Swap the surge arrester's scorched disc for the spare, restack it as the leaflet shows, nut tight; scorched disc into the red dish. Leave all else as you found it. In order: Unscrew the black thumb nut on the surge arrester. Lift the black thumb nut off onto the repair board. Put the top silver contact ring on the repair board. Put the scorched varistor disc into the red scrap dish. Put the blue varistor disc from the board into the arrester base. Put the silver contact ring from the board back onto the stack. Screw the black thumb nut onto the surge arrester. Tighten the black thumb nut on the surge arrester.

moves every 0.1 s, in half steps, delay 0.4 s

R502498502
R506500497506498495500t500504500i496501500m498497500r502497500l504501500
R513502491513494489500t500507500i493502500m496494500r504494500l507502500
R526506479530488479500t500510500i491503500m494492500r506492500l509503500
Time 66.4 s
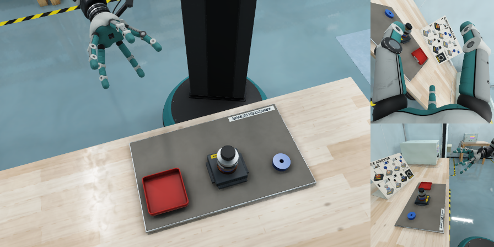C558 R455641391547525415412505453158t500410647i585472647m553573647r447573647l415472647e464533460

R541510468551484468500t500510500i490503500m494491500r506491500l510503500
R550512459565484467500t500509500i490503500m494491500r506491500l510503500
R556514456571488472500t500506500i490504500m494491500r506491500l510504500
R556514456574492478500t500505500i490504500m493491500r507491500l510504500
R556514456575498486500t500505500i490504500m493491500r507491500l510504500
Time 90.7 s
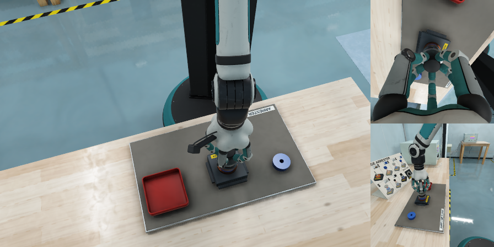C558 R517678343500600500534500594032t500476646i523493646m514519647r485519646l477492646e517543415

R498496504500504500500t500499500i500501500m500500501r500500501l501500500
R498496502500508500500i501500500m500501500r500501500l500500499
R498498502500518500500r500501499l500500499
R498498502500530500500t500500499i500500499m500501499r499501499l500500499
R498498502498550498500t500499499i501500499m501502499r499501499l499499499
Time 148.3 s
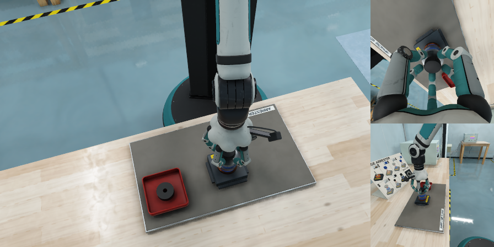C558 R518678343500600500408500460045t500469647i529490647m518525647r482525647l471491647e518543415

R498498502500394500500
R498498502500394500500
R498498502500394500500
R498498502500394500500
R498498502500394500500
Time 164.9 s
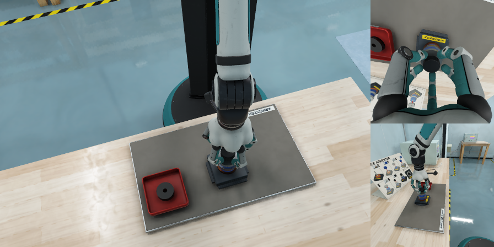C558 R518678343500600500588500453044t500470647i529490646m518524646r482525647l471491646e517543415

R498498502498394500500
R498498502498400500500
R498498502500410500500
R498498502500430500500
R498498502500450500500
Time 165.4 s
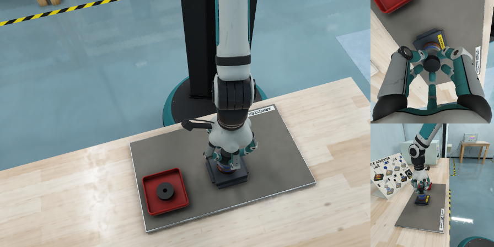C558 R518678343500600500583500556044t500470647i529490646m518524646r482525647l471491646e517543415

R498498502500472500500
hold
hold
R498498502500504500500t500501500r500499500
R498498502500506500500t500504500i497501500m498498500r502496500l504501500
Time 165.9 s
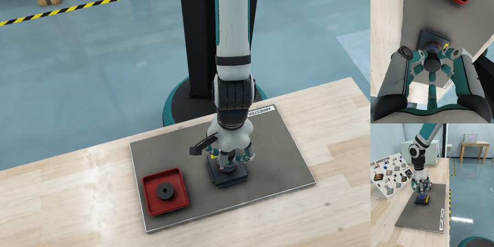C558 R517678343500600500530500595044t500470647i529490646m518524646r482525647l471491646e517543415

R498498502500510500500t500505500i496501500r503496500
R498498502498518500500t500505500m498497500r503496500
R498498502498536500500t500501500i496501500m498497500r503496500l504501500
R500498504500556500500t500499500i496502500m498497501r503496500l504501500
R500498504500578500500i499501500l504501500
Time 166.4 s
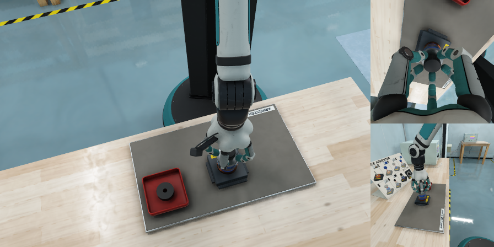C558 R517678343500600500531500595041t500472647i528491646m517523646r483523647l473491646e517543415

R498498502500596500500i501501500m497496500r500500499l499500500
R498498502500604498500t500505498i495503498m497496498r503495498l505501498
R498498502500604498500t500511496i487505494m493491494r507489494l513504494
R498498502500604500500t500515493i480506490m489486490r512483490l520505490
R498498502500604500500t500515493i480506490m489485490r512483489l521506489
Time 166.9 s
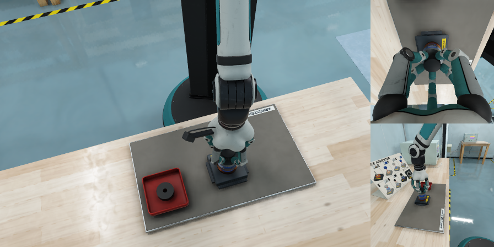C558 R518678343499600500573501568035t500472647i525491647m515520647r486520647l476492647e518543415

R498496504500604500500l520505489
R498496504500606500500r511483489
R498496504500606500500
R498496504500604500500l520504489
R498496504500604498500
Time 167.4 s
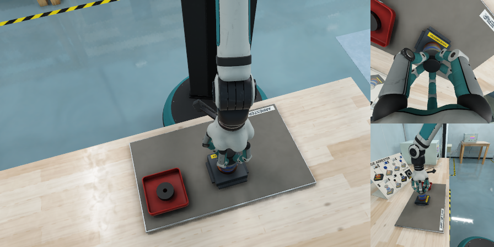C558 R518679343500600500598500478031t500475646i523492646m514518646r487519646l477494646e518543415

R499496506500604498500
R499496506500604500500
R501496506500604500500
R501496506500604498500
R501496506500604498500
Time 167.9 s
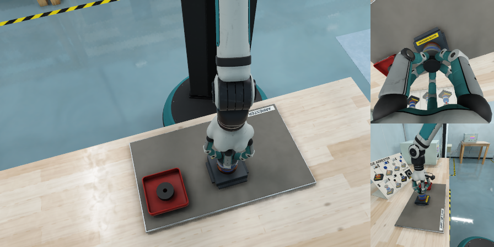C558 R517679342500600500536500407031t500475646i523492646m514519646r487519647l477494646e517543415

R501496506500606500500i481504490l521503489
R501496506500606500500
R500496504500604498500
R502496504500604498500
R502496504500604500500m489486490r510481488
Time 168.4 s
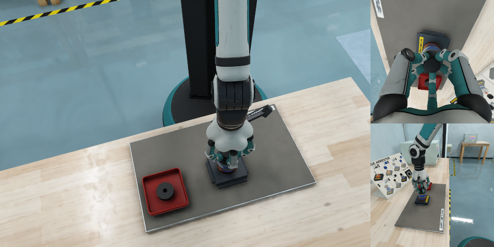C558 R517679342500600500444500417031t500475646i523493646m514519646r487519647l477494646e517543415

R502496504500604500500
R502496504500604500500
R502496504500604498500
R502496504498604498500
R502496502500600500500
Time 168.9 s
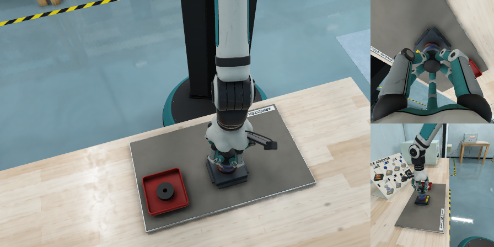C558 R517679343499600500400499500031t500475646i523492646m514519646r487519646l477494646e517543415

R502496502500592500500
R502496502500572500500
R502496502500552500500
R502496502500530500500m489486491r509482490l520502490
hold
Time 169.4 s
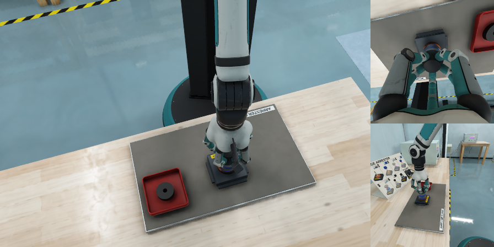C558 R517679343500600500442500581031t500475646i523492646m514519646r487518646l477493646e517543415

hold
Rt500512494i482504491m490488492r509484491l518503491
R500496502500498500500t500506498i492502497m495494497r504493497l509501497
R500496502500496500500t500499500i500500501m500500501r501500500l500500501
R500496500500492500500i501500500m500501500r500501500l499500500
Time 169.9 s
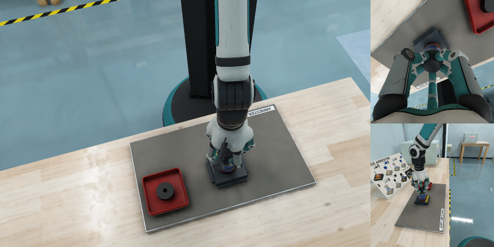C558 R517679343500600500472500596031t500475646i523492646m514519646r487518646l477493646e517543415

R500498500500482500500m500501499r499500499
R500498502500468500500t500500499i500499499m500500499r499500499l499500499
R500498502500448500500t500498499i501499499m501500499r499501499l498499499
R500498502498428500500t500496499i503498499m503502499r498503499l496499499
R498498502500410500500t500497500r498503500l497499500
R498496502500400500500m503501499r499502500
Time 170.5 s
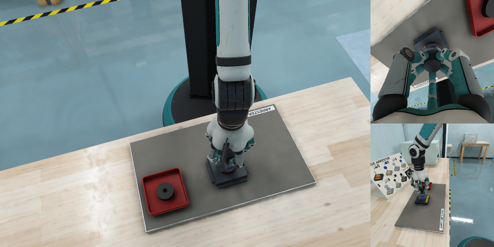C558 R517679343500600500463500593035t500473647i526492647m514521646r486520647l476493647e518543415

R498498502500396500500m501500500
R498498502500396500500m500501501r499502501l499499501
R498498502500396500500m500501501
R498498502500396500500m500501501r498502500l499499500
R498498502500396500500r499501500
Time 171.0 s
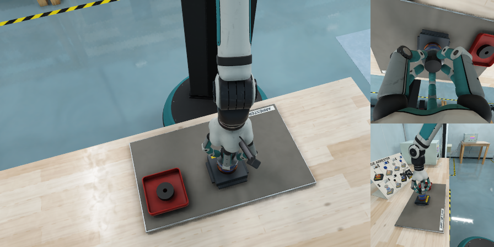C558 R518678343499600500409500541042t500470646i528490646m518523645r484522646l473492646e518543415

R498498502500396500500i500501501l499500500
R498498502502396500500
R498498502502396500500
R498498502500396500500
R498498502500396500500
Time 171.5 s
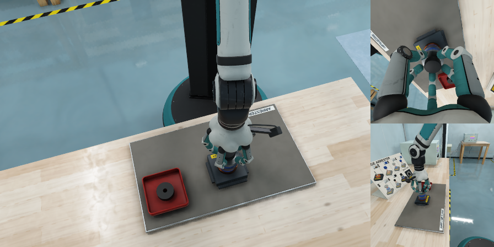C558 R518679343500600500415499448044t500470646i529490646m518524646r482524646l472491646e518543415

R498498502500396500500
R498498502500396500500
R498498502500396500500
R498498502500396500500
R498498502500396500500
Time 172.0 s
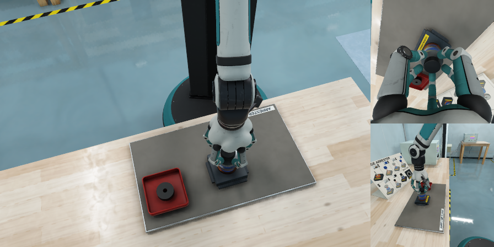C558 R518679343500600500495500400045t500470646i529491647m518524646r482524646l471491647e518543415

R498498502500396500500
R498498502500396500500
R498498502500396500500
R498498502500396500500
R498498502500396500500
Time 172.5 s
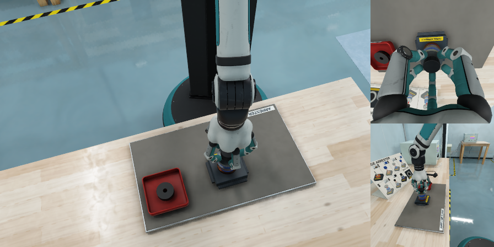C558 R517679343500600500580500440045t500470646i529491647m518524646r482524646l471491647e517543415

R498498502500396500500
R500498502500402500500
R500498502500414500500
R498498502498434500500
R498498502498456500500
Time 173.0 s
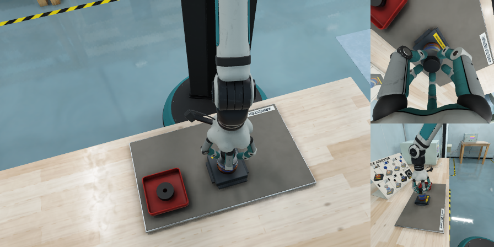C558 R517679343500600500595500532045t500470646i529491647m518524646r482524646l471491647e517543415

R498496502500478500500
R498496502500492500500
R498498502
hold
Ri497501499m499499500r501499500l502500500
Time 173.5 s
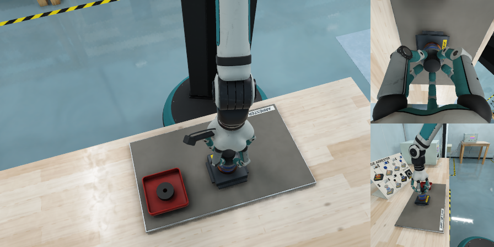C558 R518679343500600500559500581045t500470646i529491647m518524646r482524646l471491647e518543415

R498498502500502500500t500504500i494502499m497496500r503496500l505501500
R498498502500506500500
R498498502500510500500i495501500m497496500r503496500l505502500
R498498502500518500500t500504500i501500500m497496500r503496500l505502500
R498498502500536500500t500499500i501500500m497496500r503496500l501500500
R498498502500556498500t500502499i495502498m498497498r502497498l505501498
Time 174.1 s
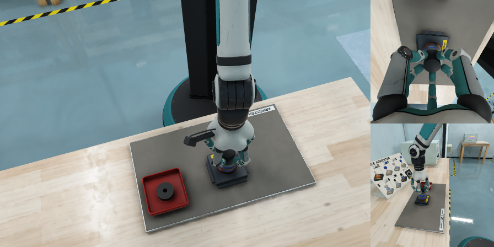C558 R518679343500600500558500581040t500471646i526492646m517523647r484523647l474491647e518543415

R498498502500578498500t500508496i487504494m493491494r506490494l513503493
R498498502500596500500t500512495i482506492m490488492r508487492l517505491
R498498502500602500500t500513494i482506491m489486491r510485491l519505490
R498496502500604500500t500514494i481506490m488485490r511484490l521506489
R498496502500604500500t500515492i479506488m487483488r512482488l523506487
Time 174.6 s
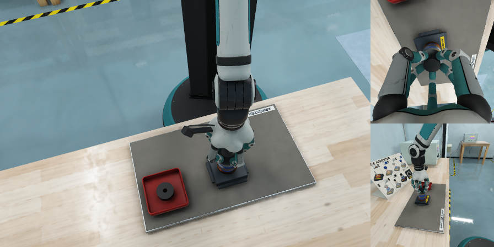C558 R518678343500600500582500557034t500473646i525492647m515519647r486520647l476492647e517543415

R498496504500604500500t500515493i479506489
R498496504500604500500
R498496504500604500500m488484489
R498496504500604500500
R498496504500604500500
